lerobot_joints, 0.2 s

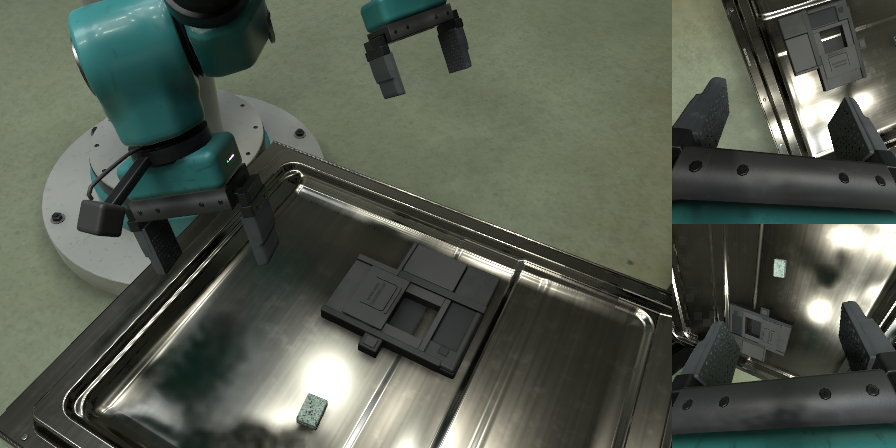R joints 39 82 114 14 -54 -155, 341 -409 247, 33 -21 -92, -93 -22 -29, 94. L joints -17 102 101 4 -54 151, 454 -60 244, 50 -38 -78, -61 -80 0, 94. Camera 577 -712 681, -24 63 -74, 94 34 -1
{"right_j1.pos": 38.6, "right_j2.pos": 82.5, "right_j3.pos": 114.2, "right_j4.pos": 13.9, "right_j5.pos": -53.7, "right_j6.pos": -154.8, "right_grip.pos": 100, "left_j1.pos": -17.2, "left_j2.pos": 102.0, "left_j3.pos": 101.4, "left_j4.pos": 4.3, "left_j5.pos": -54.0, "left_j6.pos": 150.9, "left_grip.pos": 100}

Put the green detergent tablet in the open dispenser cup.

{"right_j1.pos": 38.2, "right_j2.pos": 83.3, "right_j3.pos": 112.4, "right_j4.pos": 15.5, "right_j5.pos": -53.6, "right_j6.pos": -143.0, "right_grip.pos": 100, "left_j1.pos": -17.2, "left_j2.pos": 102.0, "left_j3.pos": 101.4, "left_j4.pos": 4.3, "left_j5.pos": -54.0, "left_j6.pos": 150.9, "left_grip.pos": 100}
